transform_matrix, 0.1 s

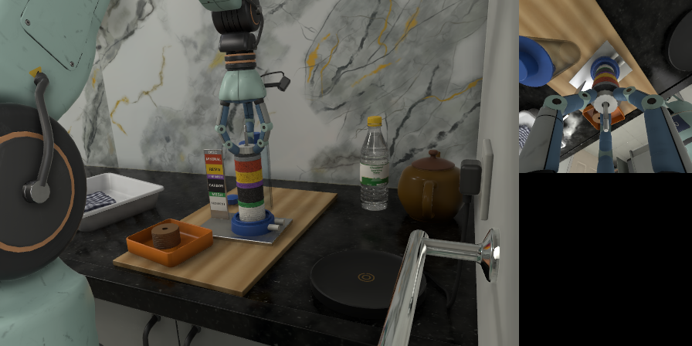R 525 -101 196, -1 0 -100, -100 0 1, 30, tips 0 -23 146, 21 9 146, -21 12 146. Base. Camera -265 -252 369, 95 16 -28, 14 -99 -7
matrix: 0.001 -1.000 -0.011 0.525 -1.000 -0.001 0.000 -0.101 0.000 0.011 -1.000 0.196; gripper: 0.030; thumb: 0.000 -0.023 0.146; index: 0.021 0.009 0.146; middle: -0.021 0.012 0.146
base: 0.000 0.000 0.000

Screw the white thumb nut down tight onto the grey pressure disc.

matrix: -0.003 -1.000 -0.011 0.524 -1.000 0.003 0.000 -0.100 0.000 0.011 -1.000 0.198; gripper: 0.031; thumb: 0.000 -0.025 0.146; index: 0.022 0.009 0.146; middle: -0.020 0.015 0.146
